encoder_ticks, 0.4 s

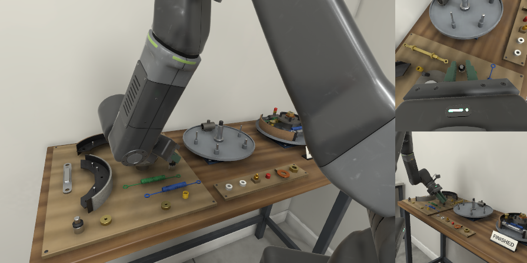R joints -71 51 103 -60 54 147, 385 361 44, 62 -33 -71, -46 -89 0, 22. Torso joints 495. Base. Camera -142 242 386, 90 9 -43, 15 -99 9
1243,2630,3215,1367,2659,3721,22,495,0,0,2048

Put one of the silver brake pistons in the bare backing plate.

1244,2634,3216,1364,2656,3726,22,495,0,0,2048
